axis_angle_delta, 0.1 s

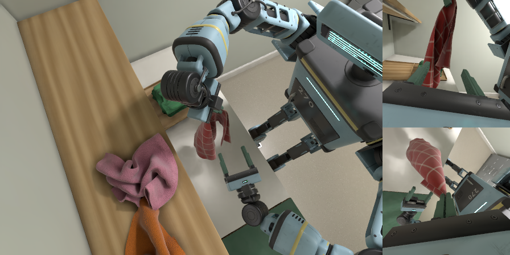R 477 -99 456, -51 8 -85, -65 -69 33, 2. L 460 18 296, -13 -99 1, -99 13 1, 77. Base. Camera 670 117 1044, -15 -31 -94, -91 42 0

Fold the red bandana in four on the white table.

right position: 0.0 0.0 0.0; gripper: 0.0
left position: -0.1 -2.7 0.0; rotation: -0.18 -0.28 0.94 0.1
base: 0.0 0.0 0.0
